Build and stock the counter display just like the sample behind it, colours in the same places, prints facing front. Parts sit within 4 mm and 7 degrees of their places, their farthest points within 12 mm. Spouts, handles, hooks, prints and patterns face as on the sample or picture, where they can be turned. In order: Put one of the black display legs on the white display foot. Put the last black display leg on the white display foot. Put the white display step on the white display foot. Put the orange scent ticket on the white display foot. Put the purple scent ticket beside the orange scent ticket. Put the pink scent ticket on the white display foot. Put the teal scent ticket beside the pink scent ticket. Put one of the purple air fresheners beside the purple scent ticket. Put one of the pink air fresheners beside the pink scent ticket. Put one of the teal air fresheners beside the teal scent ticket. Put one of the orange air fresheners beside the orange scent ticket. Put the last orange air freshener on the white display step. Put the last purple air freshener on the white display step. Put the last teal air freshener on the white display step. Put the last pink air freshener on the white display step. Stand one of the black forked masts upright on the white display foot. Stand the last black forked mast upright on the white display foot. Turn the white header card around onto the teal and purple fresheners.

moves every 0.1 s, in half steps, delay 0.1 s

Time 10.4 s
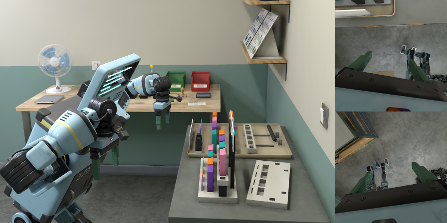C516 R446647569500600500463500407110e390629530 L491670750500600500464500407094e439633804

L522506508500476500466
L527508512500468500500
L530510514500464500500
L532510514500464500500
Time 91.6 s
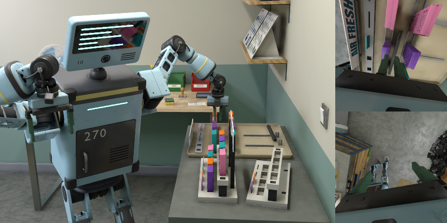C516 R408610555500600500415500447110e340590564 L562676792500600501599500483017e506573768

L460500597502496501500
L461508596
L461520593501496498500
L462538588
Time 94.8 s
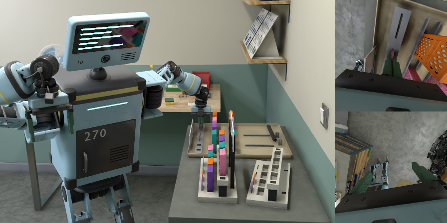C516 R408610555500600500415500447110e340590564 L544701833500600503599501489002e499608783

L500456497
L503444490
L510438472500502500500
L519438453
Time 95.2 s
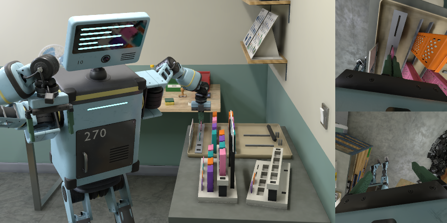C516 R408610555500600500415500447110e340590564 L545692833500600503599501489002e497600782

L526436435498502499500
L529434425498504499500
L531434419
L531440416499504502500
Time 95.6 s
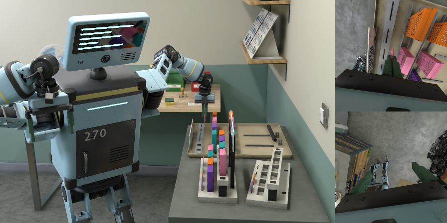C516 R408610555500600500415500447110e340590564 L549680822500600503599500487002e496584777

L533454411
L536468407497504500500
L537484403498504499500e527460462
L538496402500504500500e535466462
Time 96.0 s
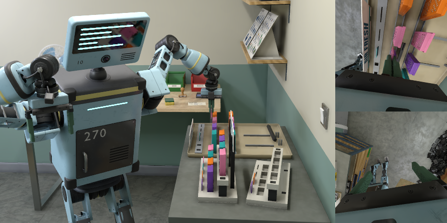C516 R408610555500600500415500447110e340590564 L557668800500600502599501484002e499571770

L538502399
L540502400498504499500
L538502402498504499500
L538502402498504499500
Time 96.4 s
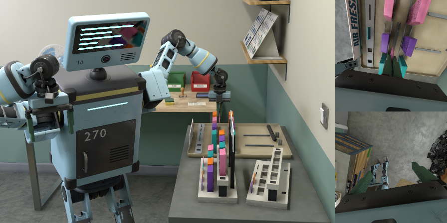C516 R408610555500600500415500447110e340590564 L566667778500600503598500481002e507565761

L540504400500504500500
L540504400500504500500
L537506400499504502500
L537508400497504500500
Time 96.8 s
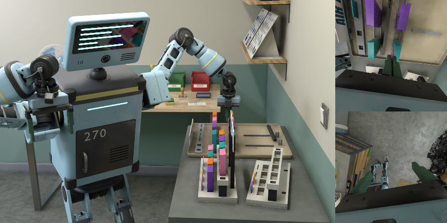C516 R408610555500600500415500447110e340590564 L575668756500600503598500478002e516562753

L538516402498504499500
L539524404498504499500
L537534406500504500500
L536540407500504500500e561526452
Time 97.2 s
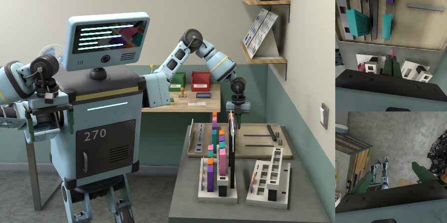C516 R408610555500600500415500447110e340590564 L582671737500600502597500476002e528564745

L535544409498504499500e560530451
L536544410498504499500e556538455
L533544411
L534544413500504500500
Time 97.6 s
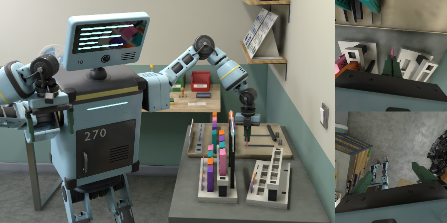C516 R408610555500600500415500447110e340590564 L590680717500600501596500473002e541571734

L530540424
L524536437498502499500
L515530460
L507524482
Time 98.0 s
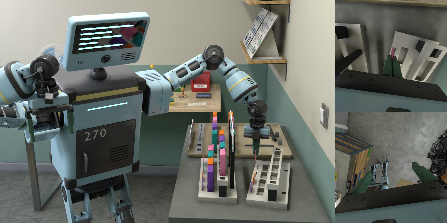C516 R408610555500600500415500447110e340590564 L598690698500600502596501471002e551582726

L501512496
hold
L500500500
hold
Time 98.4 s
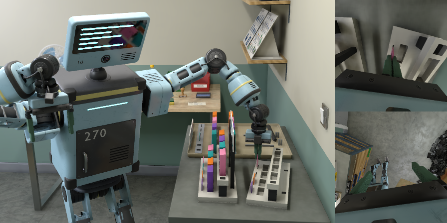C516 R408610555500600500415500447110e340590564 L599694695501600501596500471002e552584725

hold
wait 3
L500498497
hold
hold
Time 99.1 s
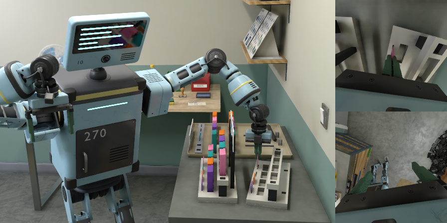C516 R408610555500600500415500447110e340590564 L599694695501600501596500471002e552584725

hold
L502502501
L502504501
L502508501
L503510500
L503512500
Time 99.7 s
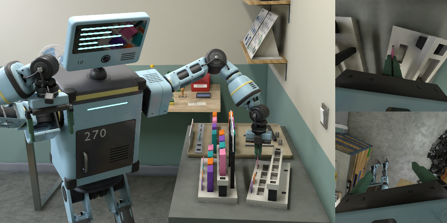C516 R408610555500600500415500447110e340590564 L599694695500600501596500471002e553585725

L502512501
L500510503
L500510500
L500512500
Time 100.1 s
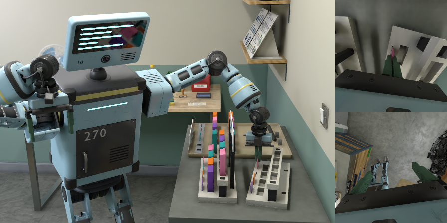C516 R408610555500600500415500447110e340590564 L599697695500600501596500471002e553587725

L500512500
L500510500
L500510500
L500510500
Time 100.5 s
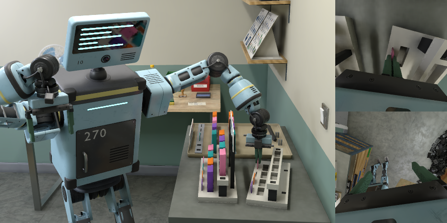C516 R408610555500600500415500447110e340590564 L599699695500600501596500471002e554589725

L500510500
L500508500
hold
hold
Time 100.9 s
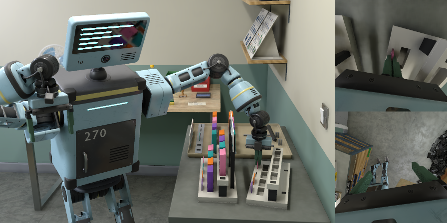C516 R408610555500600500415500447110e340590564 L599701695500600501596500471002e555590724

L501502498500502500511
hold
hold
hold
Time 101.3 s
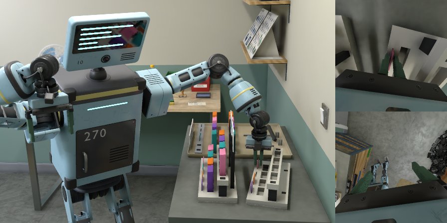C516 R408610555500600500415500447110e340590564 L599702695500600501595500470013e555590724

L499494502500500500504
L499482502
L499466502
L500452506500498500500
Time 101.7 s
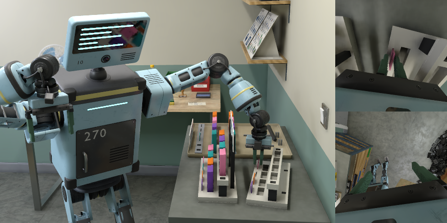C516 R408610555500600500415500447110e340590564 L599701696500600501595500470017e554589725

L499446517
L499448536
L498460558500498500500
L500474578500496500500e473474532
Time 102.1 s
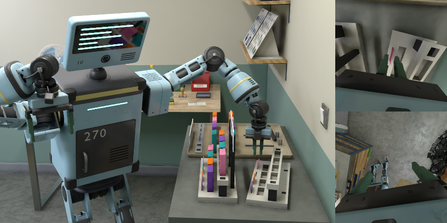C516 R408610555500600500415500447110e340590564 L599689699501600501596500471017e550581728

L500482594500496500500
L500484602500496500500
L497484602500496500500
L493484599502496501500
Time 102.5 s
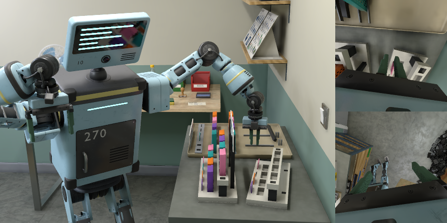C516 R408610555500600500415500447110e340590564 L599684719501600501596499473017e544577737

L481482591502496501500
L463478581501496498500
L445480574501496498500
L434482572500496500500
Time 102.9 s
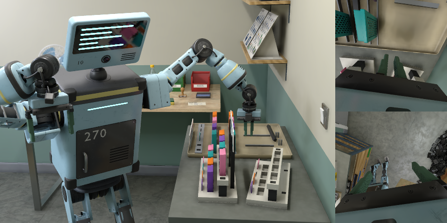C516 R408610555500600500415500447110e340590564 L594680739501600501597499476017e536574745

L428488573500494503500
L427492574502494501500
L427494574500496500500
L428494573500496500500
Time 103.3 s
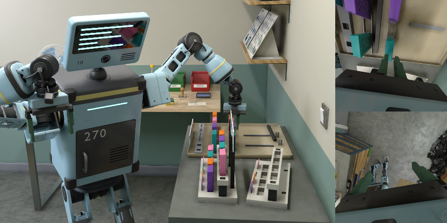C516 R408610555500600500415500447110e340590564 L579677755501600502598500480017e524567752

L428494573502496501500e449484523
L427496574502496501500e447486523
L428500573500496500500e446494527
L427508572500496500500
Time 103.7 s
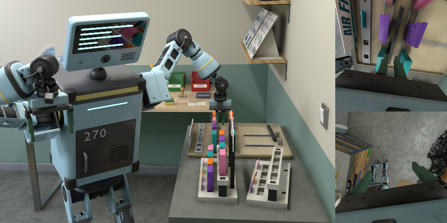C516 R408610555500600500415500447110e340590564 L563676771501600502599499483017e511564758

L431524570502496501500
L439544563502496501500
L449558554500496500500
L460564542
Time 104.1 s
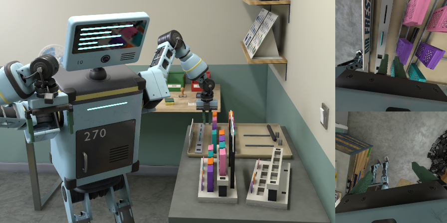C516 R408610555500600500415500447110e340590564 L547681786501600502599500486017e502567765

L470554530502498501500
L482534519
L492518509
hold
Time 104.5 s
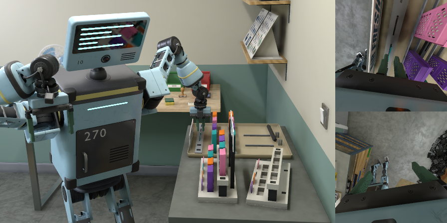C516 R408610555500600500415500447110e340590564 L541692793500600502599500487017e501574771

hold
L500500500
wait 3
L498506499
L496516499499498502500
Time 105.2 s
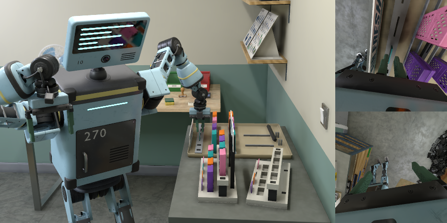C516 R408610555500600500415500447110e340590564 L540693794500600502599500487017e501575771

L497528497
L498536499
L500532500
L500522500
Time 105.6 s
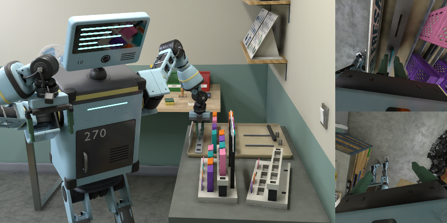C516 R408610555500600500415500447110e340590564 L539699793500600501599501488017e504578772

hold
L500502500
L500500500500500500483
hold
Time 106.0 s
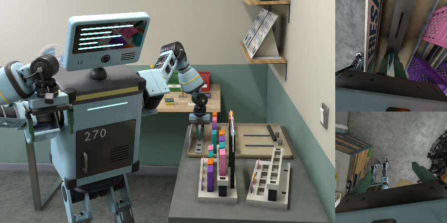C516 R408610555500600500415500447110e340590564 L539701793500600502599501488017e505580773

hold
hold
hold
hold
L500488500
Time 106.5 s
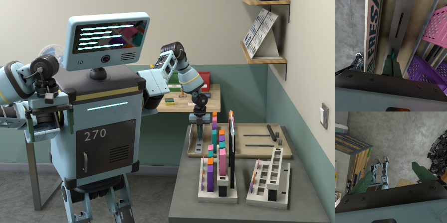C516 R408610555500600500415500447110e340590564 L540701793500600501599501488002e505580773

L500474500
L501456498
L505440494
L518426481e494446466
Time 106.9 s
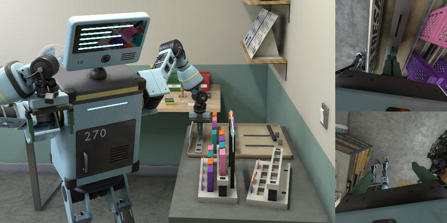C516 R408610555500600500415500447110e340590564 L540696793500600502599501488002e503576772

L531418469498502499500e502442457
L540416458e507444451
L547418453500504500500e526442435
L555434444e538452433
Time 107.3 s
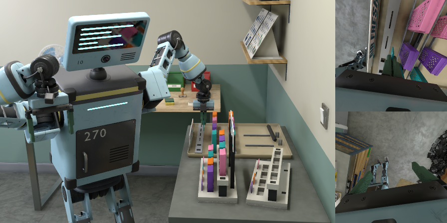C516 R408610555500600500415500447110e340590564 L546679787500600501599500488002e502564763

L564452436500504500500e539468444
L572474430498504499500e543486458
L576492428498504499500
L576504425
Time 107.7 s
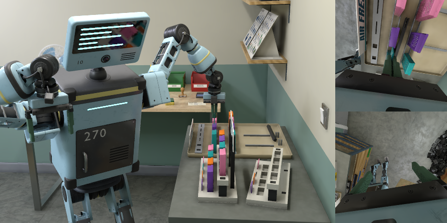C516 R408610555500600500415500447110e340590564 L557668776500600502599500485002e511556750

L577506424500504500500
L577508424
L574510424498504499500
L574512424498504499500
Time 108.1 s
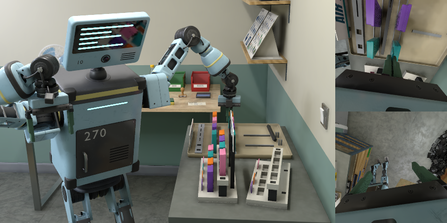C516 R408610555500600500415500447110e340590564 L577669757500600502598500482002e524559742

L573514426498504499500
L566516422500506500500
L555518416
L535518406500504500500
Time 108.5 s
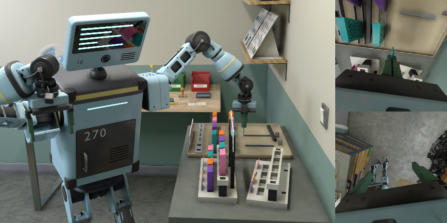C516 R408610555500600500415500447110e340590564 L592672740500600501598500479002e535565736

L511518400498504499500
L497516395498504499500
L491516396498504499500
L490516394500504500500e516498435
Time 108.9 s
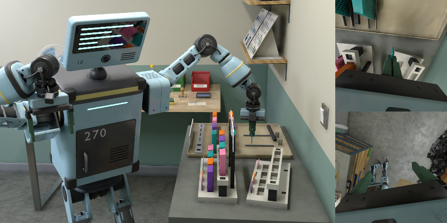C516 R408610555500600500415500447110e340590564 L597676722500600501597500476002e541567726

L490516394500504500500e515500429
L491516393500504500500
L491516396498504499500
L491522409498504499500e517518464
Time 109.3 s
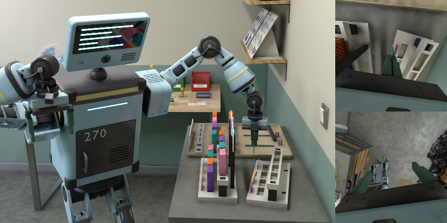C516 R408610555500600500415500447110e340590564 L595679698500600501596500473002e545567711

L492528423e519526474
L497540445499502502500
L499550467
L500544484
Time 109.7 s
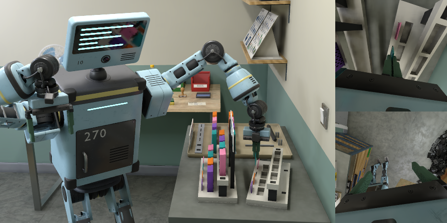C516 R408610555500600500415500447110e340591564 L593686678500600501596500471002e549572702

L498532496
L499516502
hold
hold
